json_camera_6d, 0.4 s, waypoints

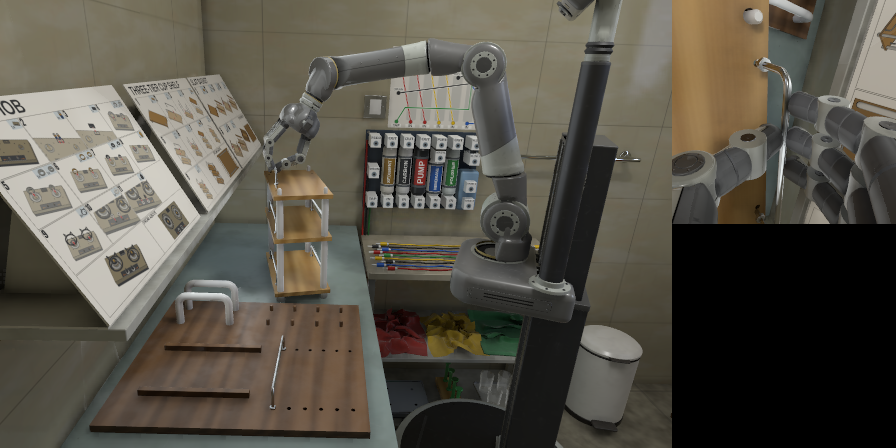R -167 -170 1257, -53 83 17, -82 -44 -36, 0, tips 0 -13 175, 30 11 178, 0 11 178, -30 10 178. Camera 647, 3 -94 -33
{"arm": {"position": [-0.167, -0.170, 1.257], "rotation": [0.228, 0.329, -0.916, -0.819, -0.444, -0.364], "gripper": 0.000, "thumb": [0.000, -0.013, 0.175], "index": [0.030, 0.011, 0.178], "middle": [0.000, 0.011, 0.178], "ring": [-0.030, 0.010, 0.178]}}

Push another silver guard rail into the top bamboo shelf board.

{"arm": {"position": [-0.170, -0.165, 1.261], "rotation": [0.243, 0.338, -0.909, -0.803, -0.456, -0.384], "gripper": 0.000, "thumb": [0.000, 0.006, 0.165], "index": [0.030, 0.001, 0.173], "middle": [0.000, 0.000, 0.174], "ring": [-0.030, -0.001, 0.174]}}
